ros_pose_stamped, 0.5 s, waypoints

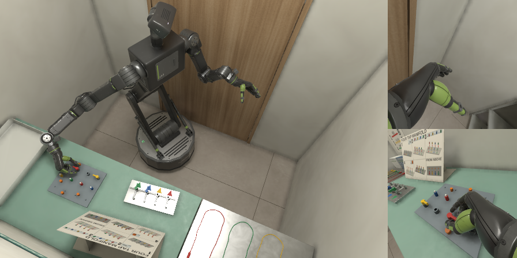R 140 -721 38, 56 49 -67, 66 -75 0, 13, tips 15 27 124, 15 67 125, 6 43 74, -10 40 66, -22 39 60. L 521 278 184, 82 -30 -49, -29 -95 9, 96, tips 15 12 123, 21 -106 124, 4 -106 125, -13 -107 122, -28 -104 102. Base. Camera 1002 -687 1542, -35 36 -86, 68 73 3
right_pose: {position: {x: 0.1400, y: -0.7210, z: 0.0376}, orientation: {x: -0.856, y: -0.324, z: -0.378, w: 0.141}}
right_gripper: {position: 0.0130}
right_thumb: {thumb_x: 0.0150, thumb_y: 0.0269, thumb_z: 0.1244}
right_index: {index_x: 0.0153, index_y: 0.0665, index_z: 0.1253}
right_middle: {middle_x: 0.0063, middle_y: 0.0432, middle_z: 0.0739}
right_ring: {ring_x: -0.0098, ring_y: 0.0401, ring_z: 0.0658}
right_little: {little_x: -0.0217, little_y: 0.0391, little_z: 0.0595}
left_pose: {position: {x: 0.5207, y: 0.2780, z: 0.1841}, orientation: {x: 0.858, y: -0.104, z: 0.490, w: 0.113}}
left_gripper: {position: 0.0960}
left_thumb: {thumb_x: 0.0150, thumb_y: 0.0120, thumb_z: 0.1231}
left_index: {index_x: 0.0211, index_y: -0.1057, index_z: 0.1242}
left_middle: {middle_x: 0.0040, middle_y: -0.1062, middle_z: 0.1253}
left_ring: {ring_x: -0.0126, ring_y: -0.1069, ring_z: 0.1215}
left_little: {little_x: -0.0282, little_y: -0.1044, little_z: 0.1022}
base: {forward: 0.0000, left: 0.0000, turn_left: 0.000}

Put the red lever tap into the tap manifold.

right_pose: {position: {x: 0.1410, y: -0.7206, z: 0.0383}, orientation: {x: -0.856, y: -0.324, z: -0.378, w: 0.141}}
right_gripper: {position: 0.0015}
right_thumb: {thumb_x: 0.0151, thumb_y: 0.0349, thumb_z: 0.1244}
right_index: {index_x: 0.0159, index_y: 0.0579, index_z: 0.1255}
right_middle: {middle_x: 0.0063, middle_y: 0.0437, middle_z: 0.0738}
right_ring: {ring_x: -0.0097, ring_y: 0.0401, ring_z: 0.0657}
right_little: {little_x: -0.0214, little_y: 0.0394, little_z: 0.0595}
left_pose: {position: {x: 0.5206, y: 0.2782, z: 0.1840}, orientation: {x: 0.858, y: -0.104, z: 0.490, w: 0.113}}
base: {forward: -0.0001, left: 0.0000, turn_left: 0.000}
